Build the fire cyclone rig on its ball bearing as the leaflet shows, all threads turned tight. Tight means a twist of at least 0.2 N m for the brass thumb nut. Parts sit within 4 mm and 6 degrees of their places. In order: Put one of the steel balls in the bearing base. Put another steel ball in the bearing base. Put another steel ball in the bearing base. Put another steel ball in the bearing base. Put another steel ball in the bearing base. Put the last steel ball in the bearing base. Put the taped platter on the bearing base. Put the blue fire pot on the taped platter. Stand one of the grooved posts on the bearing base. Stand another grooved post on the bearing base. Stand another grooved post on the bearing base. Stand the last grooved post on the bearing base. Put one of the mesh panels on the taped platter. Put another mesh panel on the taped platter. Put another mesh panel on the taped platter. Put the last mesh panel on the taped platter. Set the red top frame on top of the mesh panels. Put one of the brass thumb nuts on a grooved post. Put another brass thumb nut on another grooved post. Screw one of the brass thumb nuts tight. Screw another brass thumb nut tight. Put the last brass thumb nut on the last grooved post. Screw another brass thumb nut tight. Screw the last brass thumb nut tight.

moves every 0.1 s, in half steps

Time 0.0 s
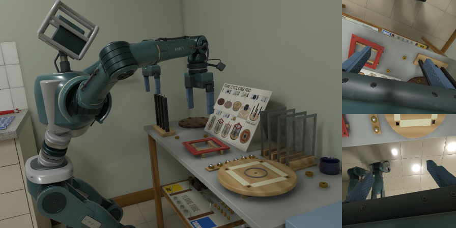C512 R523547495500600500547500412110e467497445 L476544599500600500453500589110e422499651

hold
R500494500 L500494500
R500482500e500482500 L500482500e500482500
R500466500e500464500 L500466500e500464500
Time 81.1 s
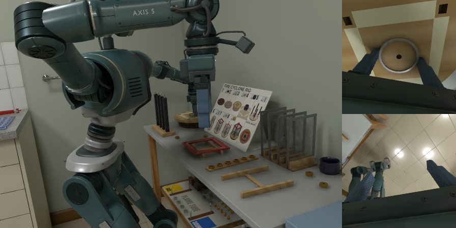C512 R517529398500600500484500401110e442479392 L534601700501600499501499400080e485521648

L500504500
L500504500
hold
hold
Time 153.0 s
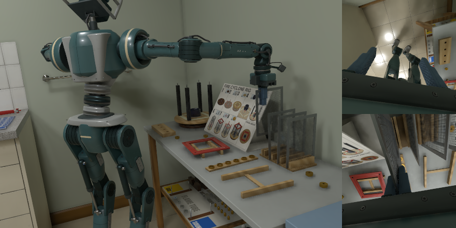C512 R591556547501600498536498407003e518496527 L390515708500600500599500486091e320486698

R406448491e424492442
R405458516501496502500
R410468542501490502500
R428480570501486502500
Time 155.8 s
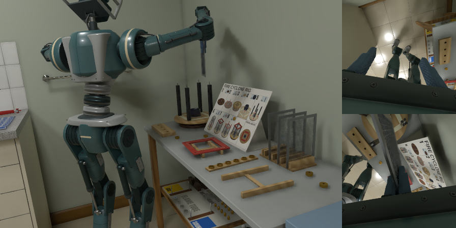C512 R548504672500600499600500507003e542475601 L390515708500600500599500486091e320486698

R516502608502472499500
R515504606502472499500
R514506602501474498500
R510516582501478498500
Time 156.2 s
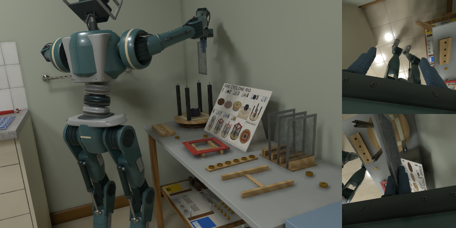C512 R551505694500600499596501528003e531472626 L390515708500600500599500486091e320487698

R508528558501484498500
R506538529
R505540509502498499500
R504528499
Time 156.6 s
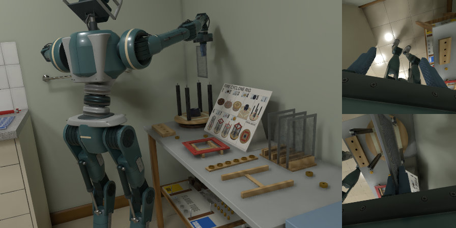C512 R552512702501600499594500535003e526474634 L390515708500600500599500486091e320487698

R502510499
hold
hold
hold
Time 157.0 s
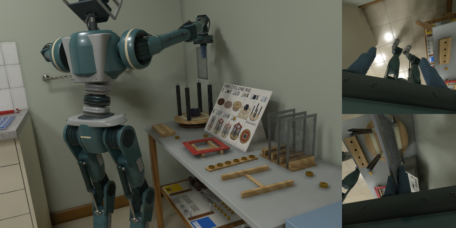C512 R552513702500600500594500535003e527475633 L390515708500600500599500486091e320487698

R501502496
R504502493500502500500
R504504493
R504506493
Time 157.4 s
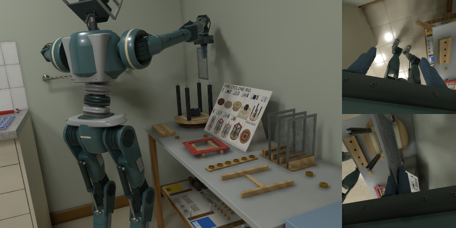C512 R552514701500600500594500534003e528476632 L390515708500600500599500486091e320487698

R503508495
R501508498
R500510500
R500510500
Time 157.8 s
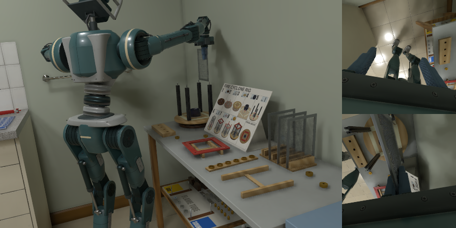C512 R553516700500600500594500535003e529477631 L390515708500600500599500486091e320487698

R500510500
R500510500
R500510500
R500510500
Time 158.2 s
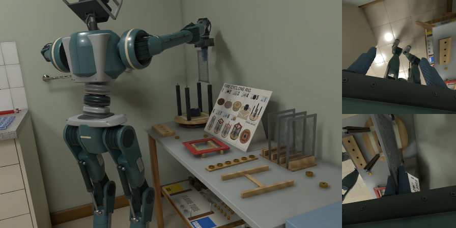C512 R553518700500600500594500535003e530478630 L390515708500600500599500486091e320487698

hold
hold
hold
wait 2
R500502500
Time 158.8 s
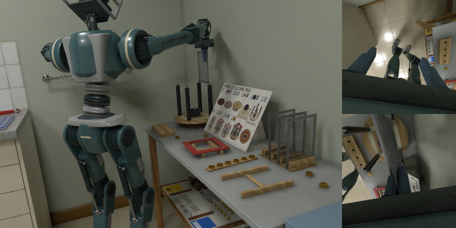C512 R553519700500600500594500534003e530478630 L390515708500600500599500486091e320487698

R500504500
R500506500e501496498
R500504500
R500504500
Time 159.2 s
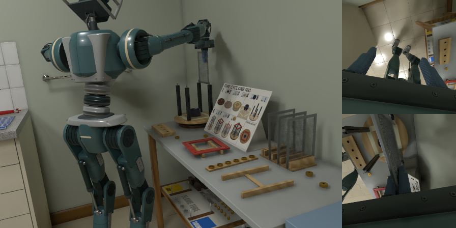C512 R553520700500600500594500534003e530478630 L390515708500600500599500486091e320486698

R500506500
R500508500500498500500
R500508500
R500506500
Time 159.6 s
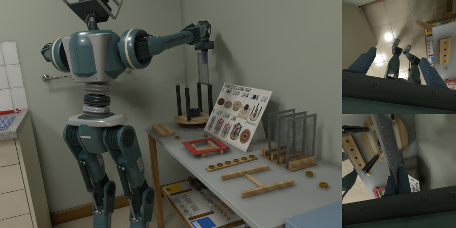C512 R553522700500600500594500535003e530479630 L390515708500600500599500486091e320486698

hold
hold
hold
R500522500
R500546500
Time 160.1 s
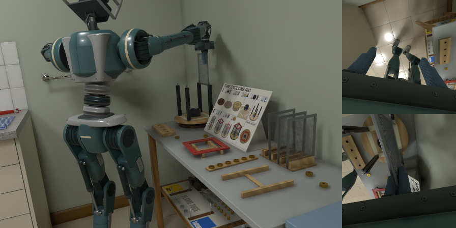C512 R553524700501600500594500535003e531480629 L390515708500600500599500486091e320486698

R500562500
R500566500
R500570500
R500570500
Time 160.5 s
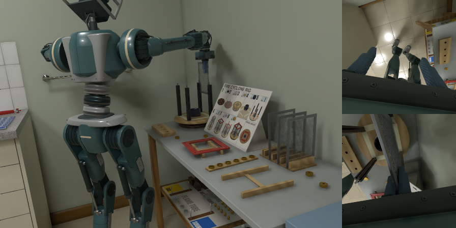C512 R553538700500600500594500535003e532487628 L390515708500600500599500486091e320486698

R499572498e507528494
R499570498e502528499
R500570500e499526502
R501570502
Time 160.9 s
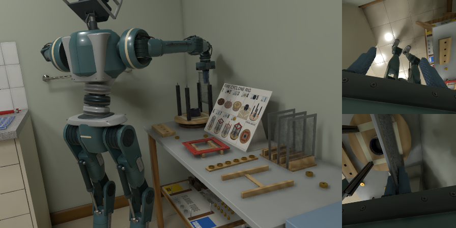C512 R553554700500600500594500535003e533493628 L390515708500600500599500486091e319486698

R500566500
R500560500
R500546500
R500528500
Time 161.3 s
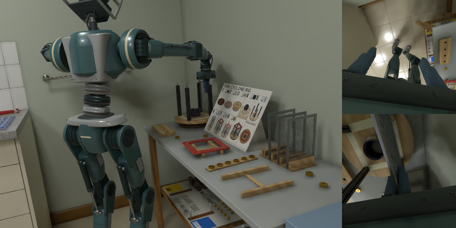C512 R553567700500600500593500536003e531500629 L390515708500600500599500486091e320486698

R500518500
R500514500500502500513
R500508500
R500504500500500500500
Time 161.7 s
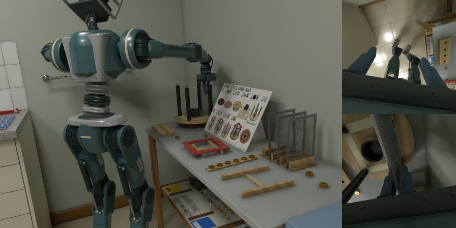C512 R553570700500600500594500535016e531501629 L390515708500600500599500486091e320486698

hold
R500496500
R500474500
R500448500
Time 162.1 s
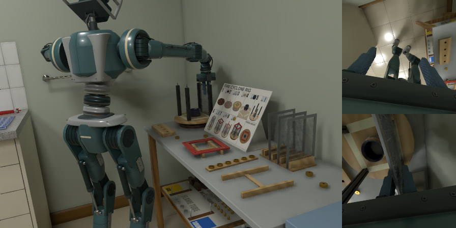C512 R553568700500600500594500535016e531500629 L390515708500600500599500486091e320486698

R499420498
R499402498
R500396494e510450491
R503406482500504500500e513452480
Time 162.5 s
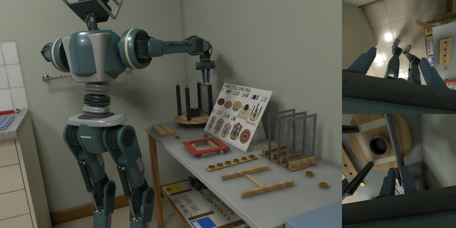C512 R553548699501600500594500535016e533492627 L390515708500600500599500486091e320486698

R515448448500514500500e530474444
R526490414501524502500e544498413
R532510398499528502500e541504401
R531510396498528501503
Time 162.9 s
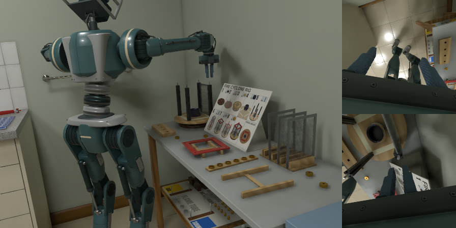C512 R558542684500600500598500520016e541489610 L390515708500600500599500486091e320487698

R530510398498528501500
R530508398500528500500
R532510398500528500500
R530510398498528501500
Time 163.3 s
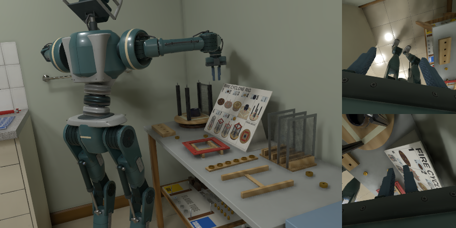C512 R565544661501600500600499499019e545490588 L390515708500600500599500486091e320487698

R530510398499528502500
R530508398501528502500
R530508398500528500500
R530510398498528501503
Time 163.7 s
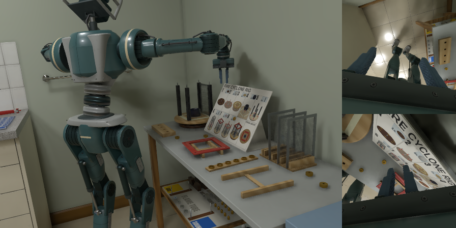C512 R571546639500600500597500478019e543491569 L390515708500600500599500486091e320487698

R530510398498528501500
R530508400500528500500
R530508400500528500500
R530510398500528500500
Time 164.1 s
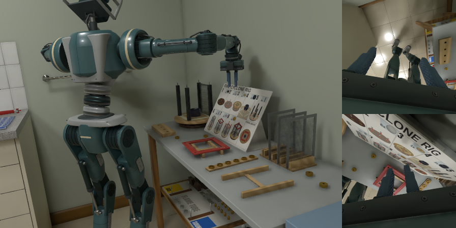C512 R578548617500600500590500457022e538491553 L390515708500600500599500486091e320487698

R530510398500528500500
R530510398498528501500
R532510398498528501500e471504456 Le498500501
R532508400500528500503e472508460
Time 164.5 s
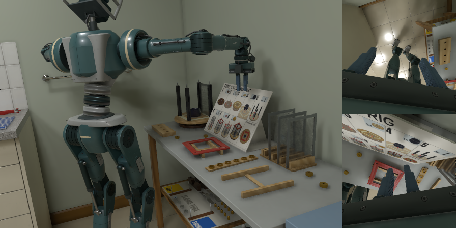C512 R585550594500600499579500439022e531491541 L390515708500600500599500486091e320487698

R530508400500528500500
R530510398498528499500
R530510400499528498500
R532510398500528500500
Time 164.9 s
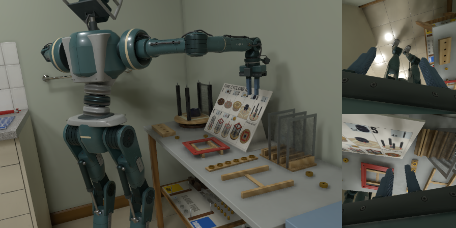C512 R591552572500600499564499423025e526491535 L390515708500600500599500486091e320487698

R530508398500528500500
R530508400500528500500
R530510400498528501500
R529512403498526499500
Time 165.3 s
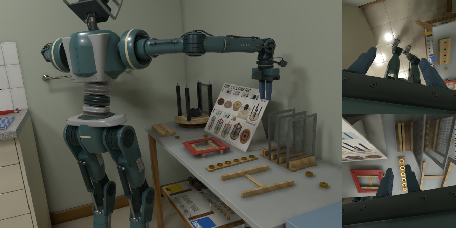C512 R598554549499600499546500411025e525491534 L390515708500600500599500486091e320487698

R524518423499520498500
R518526445500514500500
R511536472498508501500
R504538493
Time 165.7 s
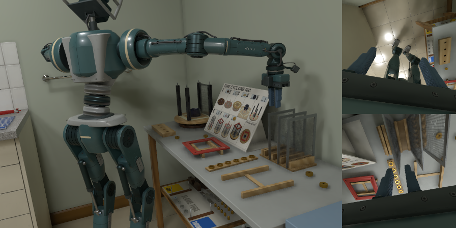C512 R602559536499600499536499407025e528492537 L390515708500600500599500486091e320487698

R500524500
hold
hold
hold
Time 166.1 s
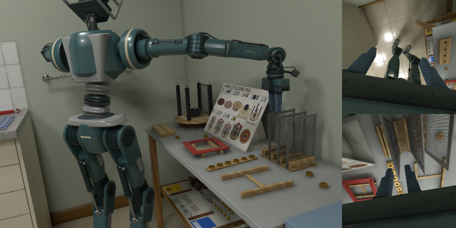C512 R602562536500600498536499407025e528493537 L390515708500600500599500486091e320487698

R503524503
R505548505502500499500
R505560505
R502564501
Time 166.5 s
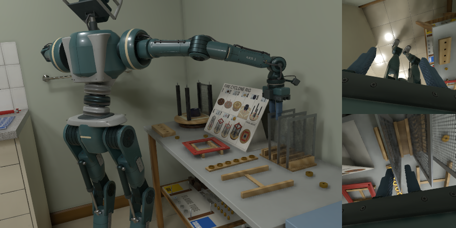C512 R603573537500600499536499407025e531495541 L390515708500600500599500486091e320487698

R502560499e514520527
R502548499e513518525
R500528500e506508515
Re504500505
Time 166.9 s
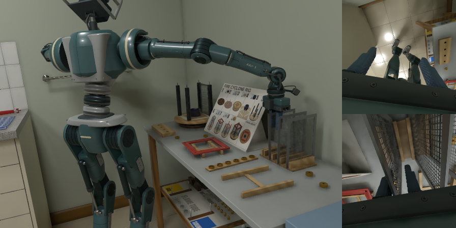C512 R603581537500600499536499407025e534498546 L390515708500600500599500486091e320487698

Le498494499
R500500500500500500475
hold
hold
